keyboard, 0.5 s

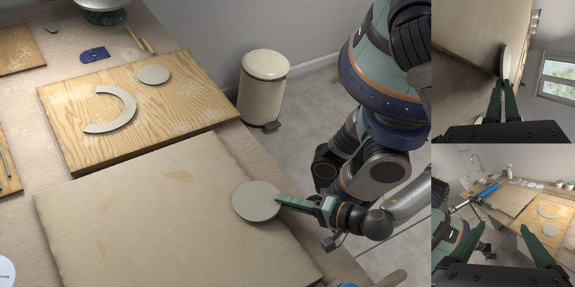R 188 507 1189, -18 52 -83, -90 24 35, 80. L 214 874 626, -78 37 50, -42 -91 3, 5. Camera 917, 5 74 68, 100 -6 0

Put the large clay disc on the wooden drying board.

L> a23 r48 w35 e3 j3
